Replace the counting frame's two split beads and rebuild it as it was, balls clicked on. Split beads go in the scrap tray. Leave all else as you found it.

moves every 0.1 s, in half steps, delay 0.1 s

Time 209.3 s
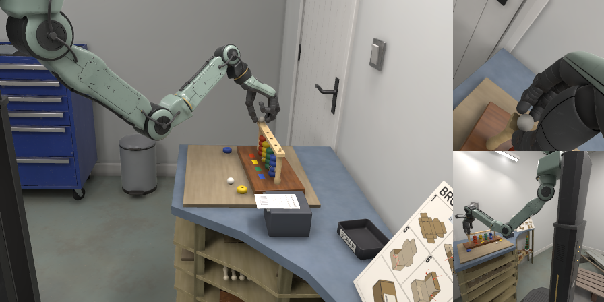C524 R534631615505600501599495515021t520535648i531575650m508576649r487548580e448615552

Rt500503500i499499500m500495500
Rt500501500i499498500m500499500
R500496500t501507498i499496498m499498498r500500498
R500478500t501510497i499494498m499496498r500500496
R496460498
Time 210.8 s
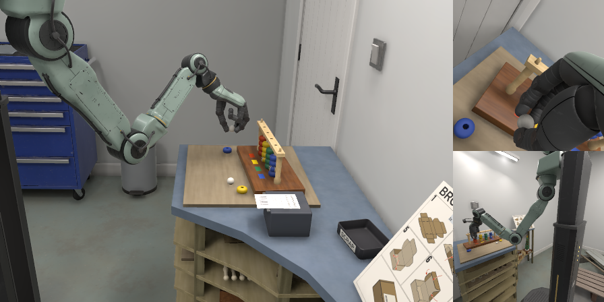C524 R506640605504600501599496515014t519538648i531571650m508572649r487550569e430632541

R480586492
R490578496500500502500
R496556500
R498534500
R498516500
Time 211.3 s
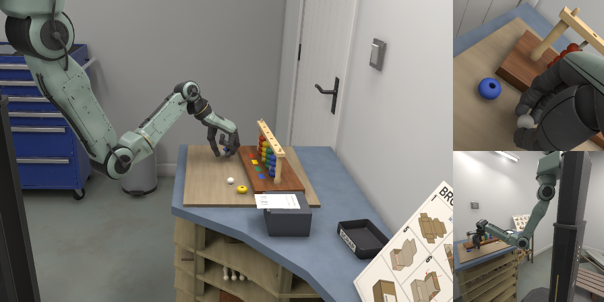C524 R500661603503600501599497515014t519538648i531571650m508572649r487552568e421639532

hold
hold
hold
Rt501507498i499496499m500497499
R502502500t501500500i500500501m500499500
Rt500499500i500501500m500501500
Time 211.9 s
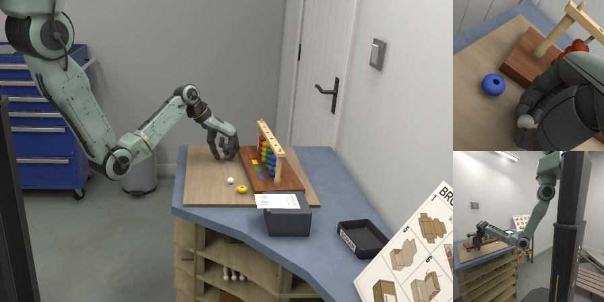C524 R500663603503600501599497515015t519538648i532571651m508573650r487552568e420639531

R500502500
Rt500499500i500501499m500501499
Rt500498500m500501500
Rt500494500i500505500m500505500r500500501
R500498500t500489500i500512499m500510500r500498505
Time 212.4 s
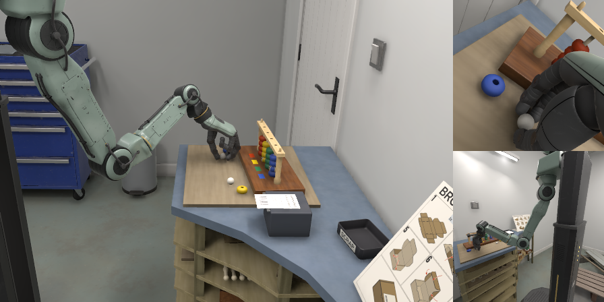C524 R500663603503600501599497515018t519537648i532574650m508575650r487552568e420639531

R500478500t501487500i499511499r500499506
R500454500t501491501i499506500m500504501r500499506
R508438496t501500500i499500500r500499506
R518428490t500504500m500499500r500498505
R536420481498500502500t500504500i500499500r500498504
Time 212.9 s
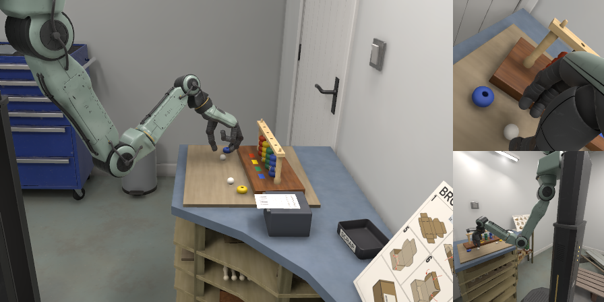C524 R502653602503600501599497515038t520526648i531584650m508584650r487550576e423638533

R549414475
R559418469500500502500
R565426465500498502500
R573434462
R579444460
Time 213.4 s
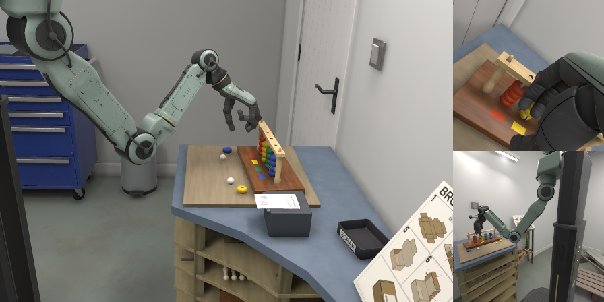C524 R517631594501600501599499516035t520529649i531583650m508583650r487548579e437630539

R585464456500500502500
R585486454
R569508462
R547520475
R522516490
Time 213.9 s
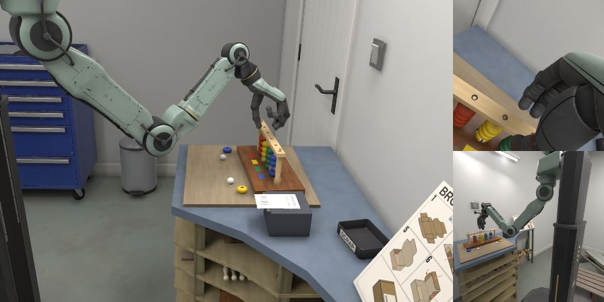C524 R538626583499600500599501516035t520529649i531583650m508583650r487548579e452621537

R504506500
hold
hold
R500516498500502500500
R500530498
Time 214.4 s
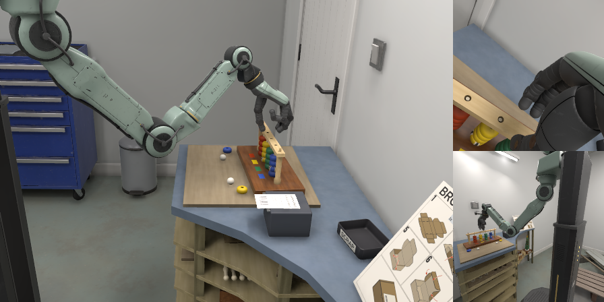C524 R540627583500600500599500516035t520529649i531583650m508583650r487548579e453622536

R500530500
R498522502
R498512500
R500504500
hold
